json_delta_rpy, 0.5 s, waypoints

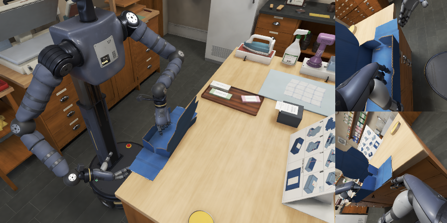R 326 -252 881, 1 100 -7, 94 -3 -34, 96, tips 15 -12 123, 21 104 125, 4 106 126, -13 107 122, -28 105 102. L 383 32 915, -16 33 -93, -57 74 36, 64, tips 16 8 123, 16 -98 125, 6 -44 74, -10 -40 66, -22 -39 59. Base. Camera 870 -669 1799, -39 62 -68, 85 52 -1

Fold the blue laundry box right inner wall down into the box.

{"right": {"position": {"x": 20.8, "y": 12.4, "z": 43.8}, "rotation": {"roll": -3.7, "pitch": -6.7, "yaw": 4.6}, "grip": 0.87, "thumb": {"thumb_x": 0.1, "thumb_y": 17.0, "thumb_z": 3.1}, "index": {"index_x": -0.3, "index_y": -6.0, "index_z": 1.5}, "middle": {"middle_x": 0.1, "middle_y": -4.0, "middle_z": 0.0}, "ring": {"ring_x": 0.1, "ring_y": -7.4, "ring_z": 0.1}, "little": {"little_x": 0.0, "little_y": -5.2, "little_z": 3.2}}, "left": {"position": {"x": 0.3, "y": 4.0, "z": -6.4}, "rotation": {"roll": 1.5, "pitch": 0.9, "yaw": 0.3}, "thumb": {"thumb_x": -1.1, "thumb_y": -0.2, "thumb_z": 0.3}, "index": {"index_x": 0.0, "index_y": 1.3, "index_z": 1.1}, "middle": {"middle_x": 0.0, "middle_y": 0.0, "middle_z": -0.5}, "ring": {"ring_x": 0.0, "ring_y": 0.1, "ring_z": 0.0}, "little": {"little_x": 0.2, "little_y": 0.0, "little_z": 0.1}}}
